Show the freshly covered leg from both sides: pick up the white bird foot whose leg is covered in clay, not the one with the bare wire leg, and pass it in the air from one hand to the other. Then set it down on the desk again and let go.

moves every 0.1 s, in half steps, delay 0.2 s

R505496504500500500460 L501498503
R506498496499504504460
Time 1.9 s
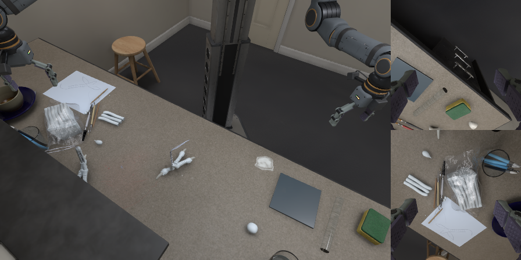C551 R375621387500600500402500479106e433542442 L632642373500600500598500521106e615590452

R508504484495508509460
R513510466490516515500
R520516452484522520460
R525520445483528523460
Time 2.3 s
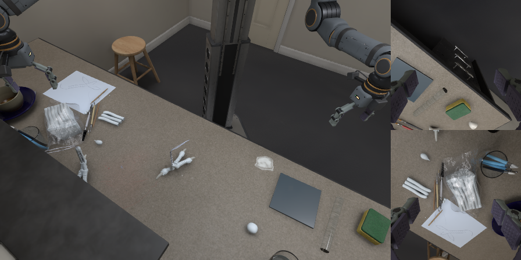C551 R376621385497600499402497482096e432542442 L632641373500600500598500521106e615590452

R529522445479530526467
R532522448479530526500
R535522451479530528500
R536524456479530526500
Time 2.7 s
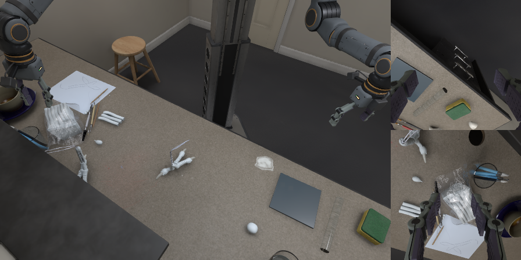C551 R380625375481598490402481500044e431540445 L632641373500600500598500521106e615590452

R537524458479532528500
R536522462479532528500
R537522463479532528500
R539520465479530528500
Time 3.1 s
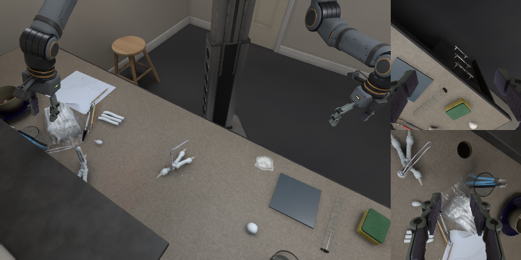C551 R386630367463592484408467521044e432544446 L632641373500600500598500521106e615590452

R540522468479530528500
R541522471479532528500
R540522472479532528500
R541522475481532529500
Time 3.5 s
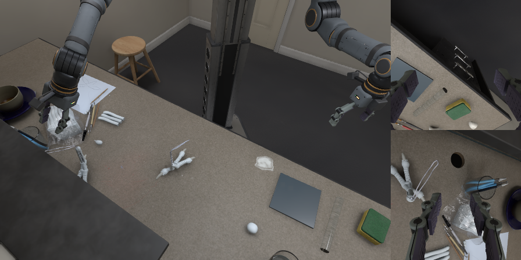C551 R392635361445582482421456542044e438559447 L632641373500600500598500521106e615590452

R541522477480530531500
R542522479480532531500
R544522480481532529500
R542520484481530527500
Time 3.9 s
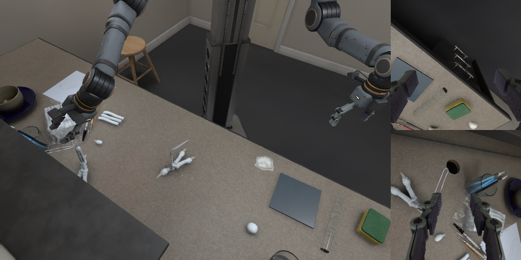C551 R399639356429569485439451562044e451574442 L632641373500600500598500521106e615590452

R539518487485526524500
R531514490488520521500
R524508494492514516500
R516504497495508509500
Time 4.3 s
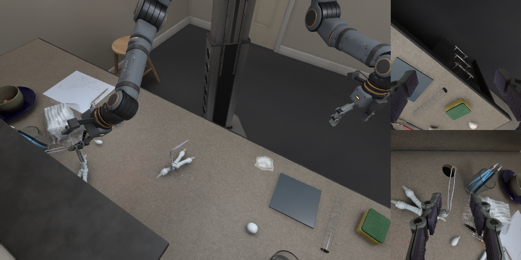C551 R406643352417556492459451577044e466582433 L632642373500600500598500521106e615590452

hold
hold
hold
hold
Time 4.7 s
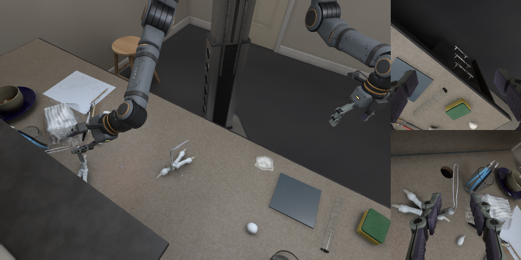C551 R409645351414551495466451580044e472582428 L632642373500600500598500521106e615590452

hold
R502494505
hold
R502494507
hold
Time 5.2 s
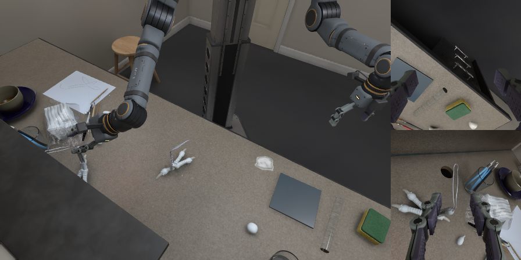C551 R409644351414551495466451580044e472583428 L632642373500600500598500521106e615590452

hold
hold
R501494503
hold
R501494503e497512501 L501496503e501510496
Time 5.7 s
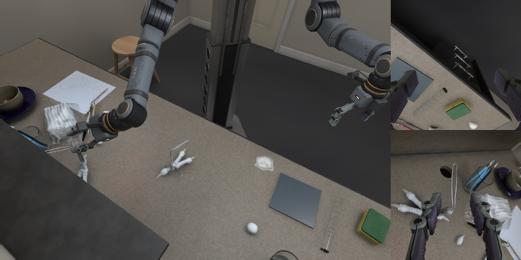C551 R409644352414551495466451580044e472583429 L632641373500600500598500521106e615590452

Re493522506 Le502520494
Re487534512 Le502530494
Re484538513 Le501534492
Re482540513 Le502538490
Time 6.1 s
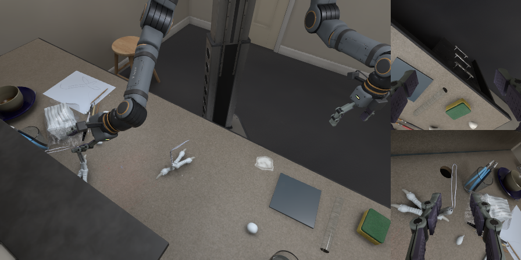C551 R409644352414551495466451580044e471584430 L632641373500600500598500521106e615592452

Re482542513 Le502540488
Re481540510 Le502540488
Re485538507 Le502538488
Re488532504 L501500503e502532488
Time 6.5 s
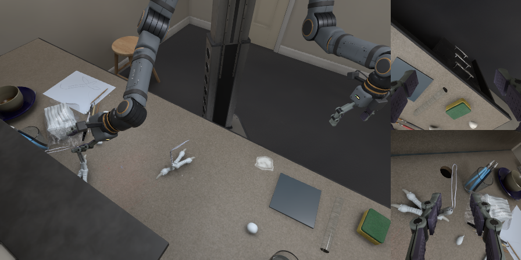C551 R409644352414551494466451580044e467591433 L632641373500600500598500521106e615598451

R501498503e491526501 Le502526490
Re496518500
hold
hold
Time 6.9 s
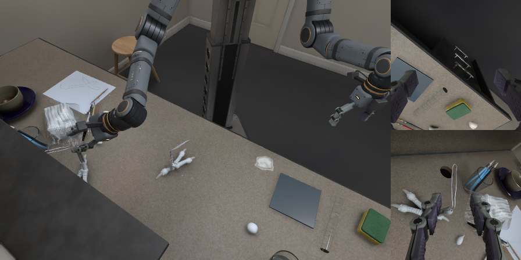C551 R409644352414551494466451580044e464597434 L632641373500600500598500521106e615605450

L503500503
hold
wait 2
R489506500
R477516498499502502500
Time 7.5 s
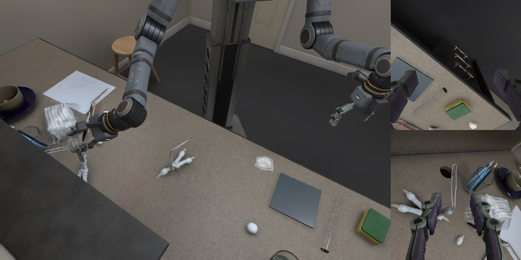C551 R409644352414551495466451580044e463598435 L632641373500600500598500521106e615606450

R459526495
R453532493
R451530494
R458524499498502499460
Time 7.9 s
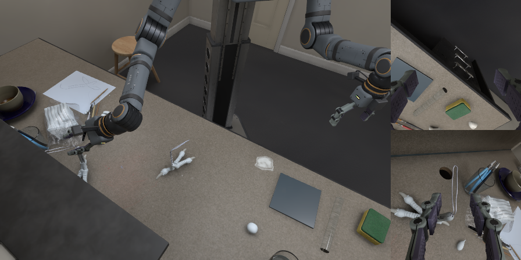C551 R404648351414551496467451581044e464598432 L632641373500600500598500521106e616606450

R470516501498500499460
R480508501500500500460
R489502502500500500462
R495500502
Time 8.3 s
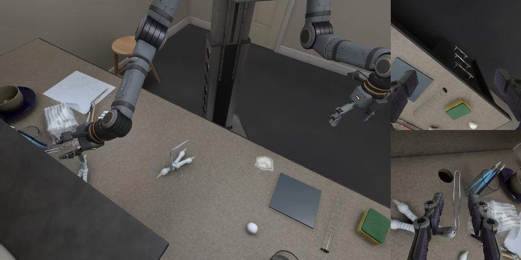C551 R396653350414551496467451581026e466595426 L632641373500600500598500521106e616606450

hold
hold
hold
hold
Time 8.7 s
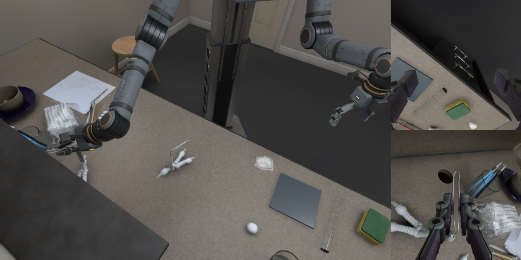C551 R395653350414551496468451581010e466595425 L632641373500600500598500521106e616606450

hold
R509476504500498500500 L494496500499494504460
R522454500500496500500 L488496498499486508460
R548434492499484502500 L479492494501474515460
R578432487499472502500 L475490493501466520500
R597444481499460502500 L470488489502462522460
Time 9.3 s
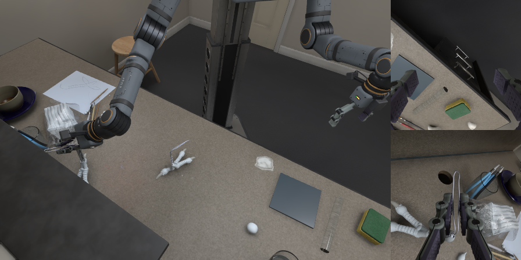C551 R398649349414551495466451580010e464595428 L630641372497600500597503526103e616606449

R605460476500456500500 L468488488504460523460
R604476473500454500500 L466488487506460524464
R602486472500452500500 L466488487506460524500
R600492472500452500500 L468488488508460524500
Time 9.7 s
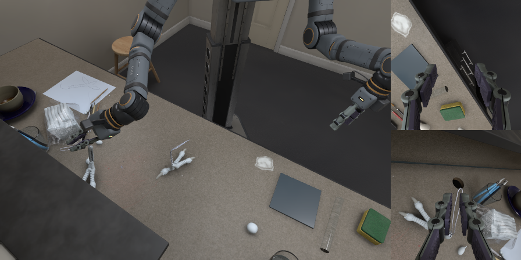C551 R414640346417550475449451571011e460598439 L625639370484599500587514548050e617604447

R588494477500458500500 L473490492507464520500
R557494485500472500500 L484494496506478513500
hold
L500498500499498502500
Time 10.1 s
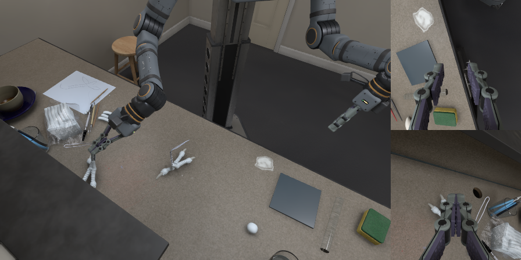C551 R430639341427550454432451554000e460601447 L619638367472596499571521567036e618603445

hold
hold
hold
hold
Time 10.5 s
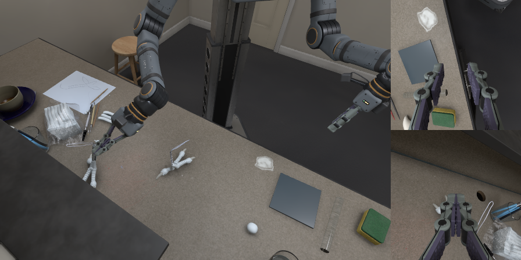C551 R432639340429551452430451552000e460601448 L619638367470595499569522569036e619603445

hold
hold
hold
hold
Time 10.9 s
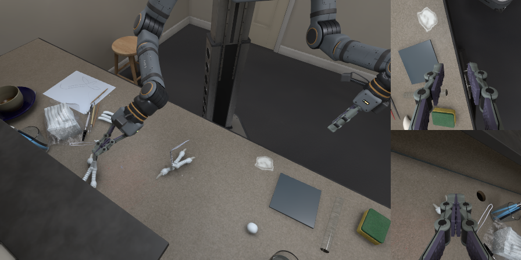C551 R432639340429551452430451552000e460601448 L619638367470595499569522569037e619603445

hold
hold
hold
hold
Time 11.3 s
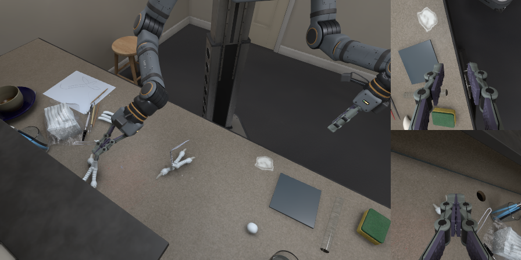C551 R432639340429551452430451552000e460601448 L619638367470595499569522569037e619603445

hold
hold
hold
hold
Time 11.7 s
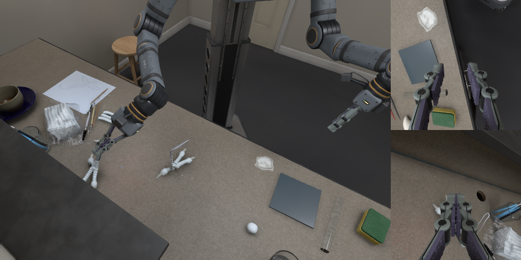C551 R432639340429551452430451552000e460601448 L619638367470595499569522569037e619603445

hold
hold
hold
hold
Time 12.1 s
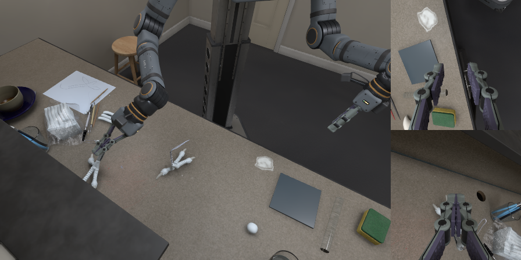C551 R432639340429551452430451552000e460601448 L619638367470595499569522569037e619603445

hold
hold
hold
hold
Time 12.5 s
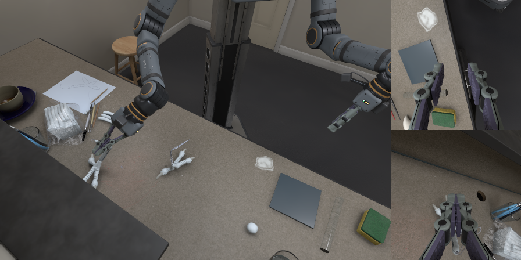C551 R432639340429551452430451552000e460601448 L619638367470595499569522569037e619603445

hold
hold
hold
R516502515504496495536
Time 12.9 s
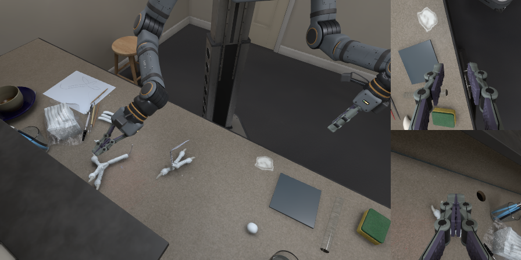C551 R432639340429551452430451552000e460601448 L619638367470595499569522569037e619603445

R533506527510492491500
R553516548516486485500
R562522562523484479500
R564532573527480474500
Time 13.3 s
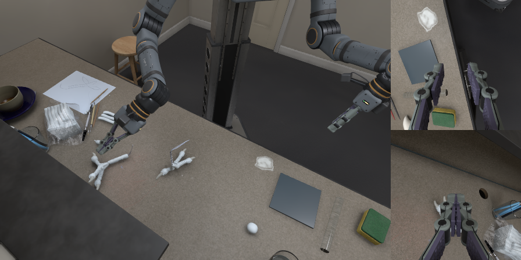C551 R435640343432555451427452548001e459600450 L619638367470595499569522569036e619603445

R558540579530480473500
R546548583530478473500
R535554584530478473500
R521552581527480474500
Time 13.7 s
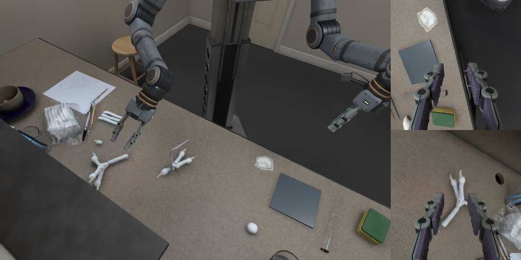C551 R446646355446571454416457532036e451596457 L619638367470595499569522569036e619603445

R511548573524484477500
R504538557519488484500
R500528540513492488500
R500514523
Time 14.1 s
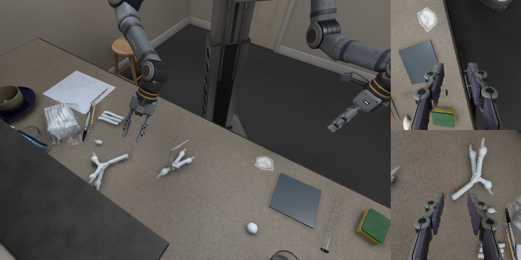C551 R449655368462584460407466515036e440583461 L619638367470595499569522569036e619603445

R500504513504498495500
hold
hold
hold
